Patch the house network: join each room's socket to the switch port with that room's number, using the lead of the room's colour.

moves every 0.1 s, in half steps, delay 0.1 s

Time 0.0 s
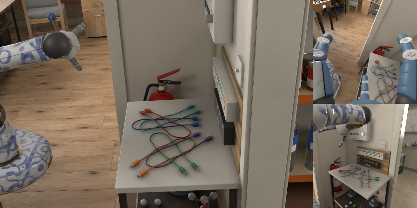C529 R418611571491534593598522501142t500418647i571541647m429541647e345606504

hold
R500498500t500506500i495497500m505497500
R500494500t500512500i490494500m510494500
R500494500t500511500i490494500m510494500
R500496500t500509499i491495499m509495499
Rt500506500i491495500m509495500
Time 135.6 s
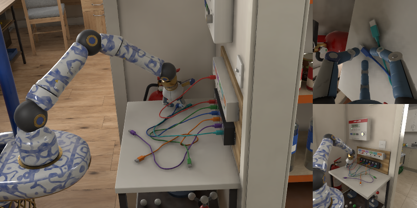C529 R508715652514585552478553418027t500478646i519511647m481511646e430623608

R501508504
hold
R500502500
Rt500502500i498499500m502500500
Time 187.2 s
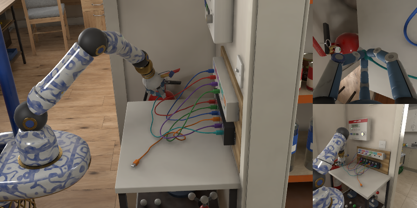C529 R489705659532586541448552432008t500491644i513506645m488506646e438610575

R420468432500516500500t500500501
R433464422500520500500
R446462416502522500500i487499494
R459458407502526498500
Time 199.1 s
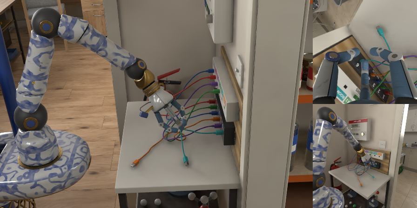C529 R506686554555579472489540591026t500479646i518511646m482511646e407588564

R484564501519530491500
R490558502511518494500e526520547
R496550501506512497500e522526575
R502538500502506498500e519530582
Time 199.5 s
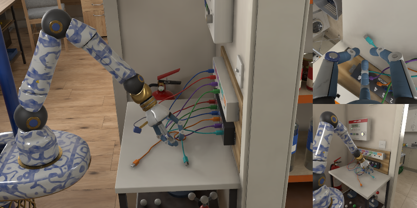C529 R502700554553579471514526596026t500479646i518511646m482511646e413592572

R506524499e514524561
R504510497
hold
hold
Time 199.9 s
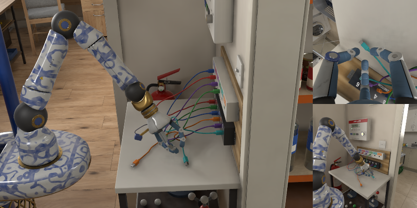C529 R503706554553579470517525595026t500479646i518511646m482511646e416596584

hold
R509508494
R517518491498498498500
R521524493496498499500
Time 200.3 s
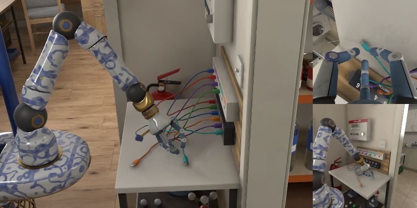C529 R504708553553579470517525595026t500479646i518511646m482511646e417597584

R521522495496498499500
R519522491
R515518492
R511514492
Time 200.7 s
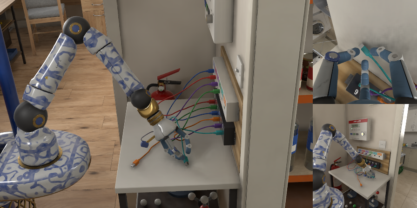C529 R508713551554578468516527595026t500479646i518511646m482511646e422605593

R507510495
Re505510505
R500502500e501504504
Re500502502
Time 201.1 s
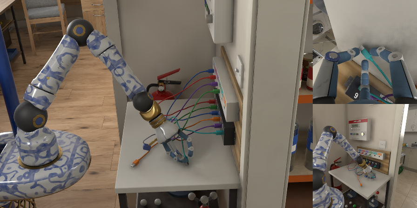C529 R510715550554578468516527595026t500479646i518511646m482511646e425608596

Re500500500
hold
Rt500502500i499499500m502499500
Rt500504500i497498500m504498500
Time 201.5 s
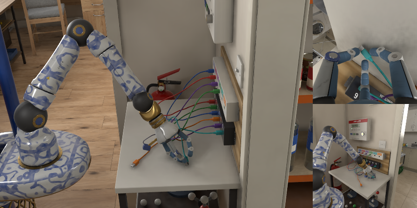C529 R510715550554578468516527595025t500479646i517510646m482511646e425608595

hold
Rt500504500i497498500m504498500
Rt500504500i497498500m504498500
Rt500504500i496498500m504497500
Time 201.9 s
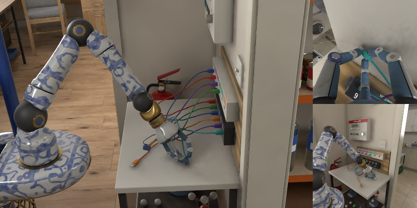C529 R510715550554578468516527595018t500483646i515508646m485509647e425608596

Rt500504500i500501500m500500499
Rt500504501i501501500m500500499
Rt500504500
Rt500505500
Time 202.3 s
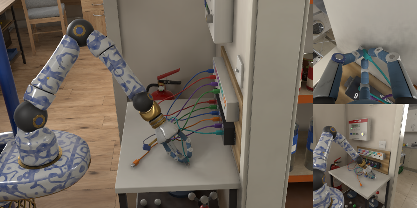C529 R510715550554578468516527595014t500488647i515509647m486508646e425608596

Rt500505500
Rt500505500
Rt500502499i496498499m503499499
Rt500504497i492496496m507496497
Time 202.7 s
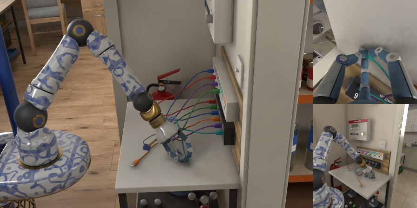C529 R510715550554578468516527595010t500494647i515508647m486508646e425608596

Ri492495496m507496497
Rt500504497i491496496m508496496
R500498500t500504498i491496496m509496496
R500490500i490496495m511496495
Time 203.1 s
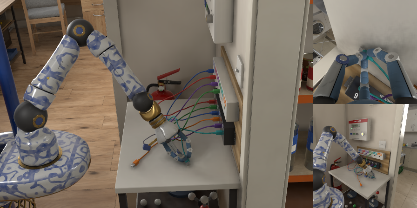C529 R510715550554578468516527595005t500497644i513506646m487505646e425608595

R500480500i489496495m512496495
R500466500e485470468
R500460500e480468467
R500474500e486480476
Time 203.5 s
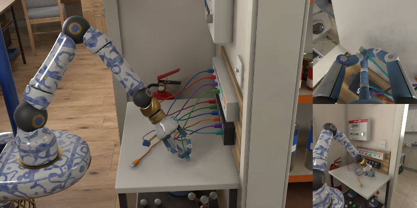C529 R510708550554578468516527595004t500497644i513505646m488505646e421602589

Rm512497494e496494490
Ri488497494
hold
R500496500
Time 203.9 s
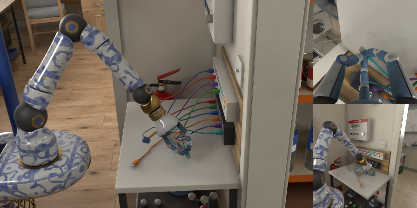C529 R510707550554578468516527595004t500497644i513506646m488505646e421601588

R498480502498496500500
R497460505497488505500
R497442509491474509500i488498495m512498494
R500430510486462512500
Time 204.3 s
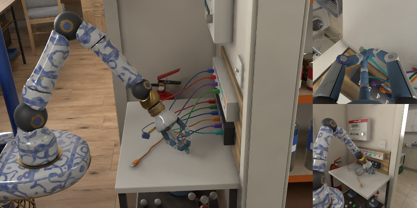C529 R509699551555579471505531595004t500497644i513506646m488505646e416594578

R500430514482456513500t500502499m513498494
R503436516480452511500i488497494
R505444519477452510500
R508448523477452510500i487497494
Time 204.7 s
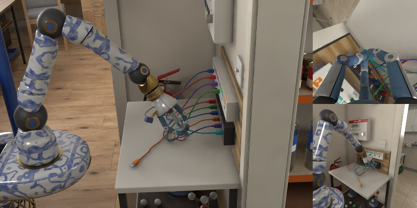C529 R510686554557579478474543587004t500498644i513506646m488506646e410589567

R510452523477452508500
R512454522477452506500
R512456526476452502500t500501500
R515456528476452500500
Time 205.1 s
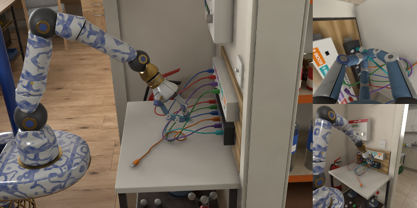C529 R512676560559579484444555562004t500498644i513506646m488506646e405587562

R519458531476452500500
R525460532477452498500
R538464534479452493500
R550472533479456493500
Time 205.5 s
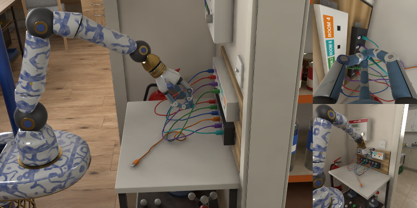C529 R517667567565576492428564528004t500498644i513506646m488506646e403586560

R557490525483466495500e542516485
R557506515491478495500e549520478
R545510505497490496500e542518485
R531510501t500500499e530514495
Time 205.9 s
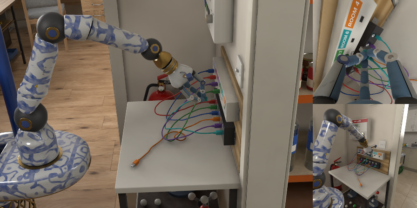C529 R530665572568573499427568504004t500498644i513506646m488506646e412590557

R516508501m513498493e516508499
Rt500499500e504502501
Rt500500501i487498494
hold
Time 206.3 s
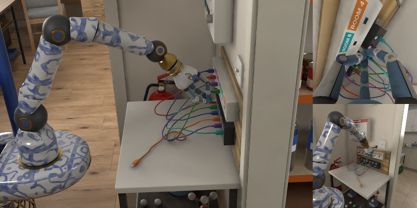C529 R533666572568573500427568504004t500497644i513506646m488506646e416592556

R502498500
R512496500497498507500
R523496502494498511500e533518480
R523500502495498509500e532518483
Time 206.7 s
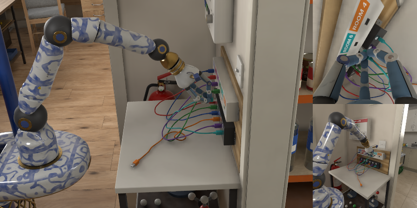C529 R535666572565576498424565502004t500497645i513506646m488506646e419594554

R518500499
R514498502m514498493
R512498500t500499500
R512500498
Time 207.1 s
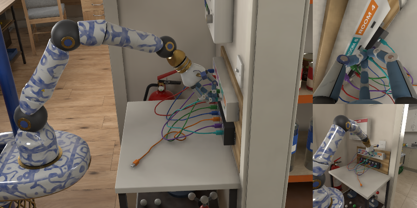C529 R539666572564577498423564501004t500497645i513506646m488506646e423595553

R512500500
R508500501
hold
hold
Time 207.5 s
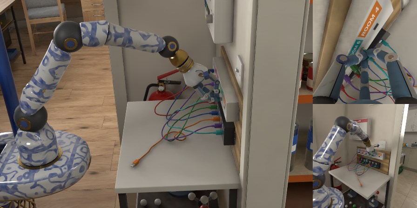C529 R540666572564577498423564501004t500497644i513507646m488506646e424597553

Ri490498495m510498495
Ri496499499m504499499
Ri501500500m499500500
Rt500498500i501501500m499501500
Rt500497500i501501500m499501500
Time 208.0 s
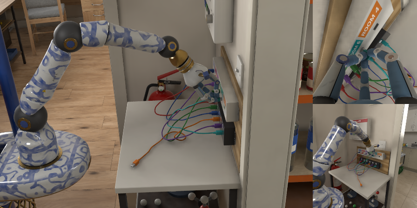C529 R540666572564577498423564501006t500497644i513507646m487506646e424597553

Rt500497500i502501500m499501500
Rt500492501i505503500m495503500
Rt500488501i505503500m494504500
Rt500489501i503502500
